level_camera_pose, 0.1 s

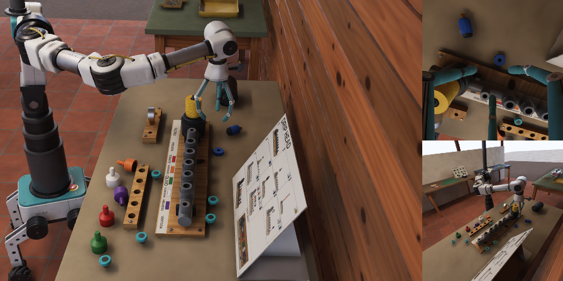R 34 870 1432, -1 100 0, -19 0 -98, 67, tips 0 -40 199, 34 20 199, -35 20 199. Base. Camera 1024, 1 56 83, 100 -2 0
R508717608499600500481500402067t500500500i500500500m500500500 B500500500

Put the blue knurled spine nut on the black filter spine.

R511731604500600500519500402067i501500500
